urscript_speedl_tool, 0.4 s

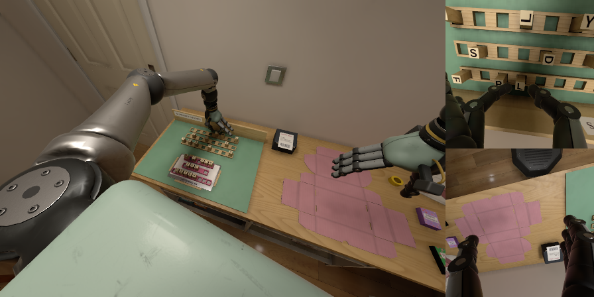R 366 339 162, 0 100 0, -88 0 47, 126, tips 0 -75 145, 23 74 147, 0 74 147, -23 74 147. L -44 630 614, 8 100 -4, -94 9 34, 24, tips 0 22 145, 23 -102 129, 0 -20 147, -23 -95 136. Base. Head 28 53. Camera 714, 0 80 60, 100 0 0

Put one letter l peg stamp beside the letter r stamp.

speedl(in_tool([0.001, 0.000, 0.000, 0.00, 0.00, 0.00]), a=5) # right
rq_move(0) # right
set_thumb([0.000, 0.000, 0.000]) # right
set_index([0.000, 0.000, 0.000]) # right
set_middle([0.000, 0.000, 0.000]) # right
set_ring([0.000, 0.000, 0.000]) # right
speedl(in_tool([-0.021, -0.002, 0.033, 0.00, 0.00, 0.00]), a=5) # left
rq_move(206) # left
set_thumb([0.000, 0.000, 0.000]) # left
set_index([0.000, 0.000, 0.000]) # left
set_middle([0.000, 0.000, 0.000]) # left
set_ring([0.000, -0.003, -0.001]) # left
set_base([0.000, 0.000, 0.000])
set_head([0.00, 0.00])
